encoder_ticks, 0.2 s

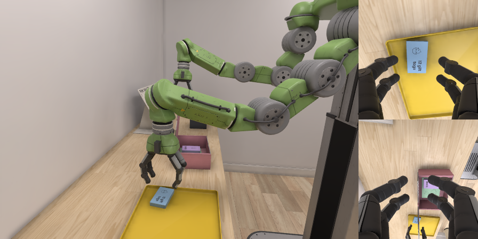R joints 2 19 65 33 125 153 -67, 609 -180 237, 5 15 -99, -100 -7 -6, 33, tips 18 -25 147, 18 24 146, -18 25 147, -18 -25 147. L joints 11 37 2 68 128 137 107, 608 304 76, 0 0 -100, -98 18 0, 68, tips 18 42 147, 18 -42 147, -18 -42 147, -18 43 147. Torso joints 730. Base. Camera 497 867 418, 11 -96 -26, -99 -12 1
2073,2269,2790,2423,3473,3788,1289,33,18,-25,147,18,24,146,-18,25,147,-18,-25,147,2178,2465,2075,2825,3505,3606,3262,68,18,42,147,18,-42,147,-18,-42,147,-18,43,147,730,0,0,2048

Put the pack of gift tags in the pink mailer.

2073,2270,2790,2422,3473,3788,1289,33,18,-25,147,18,25,146,-18,25,147,-18,-25,147,2178,2471,2048,2808,3554,3534,3311,68,18,41,147,18,-42,147,-18,-42,147,-18,43,147,730,0,0,2048
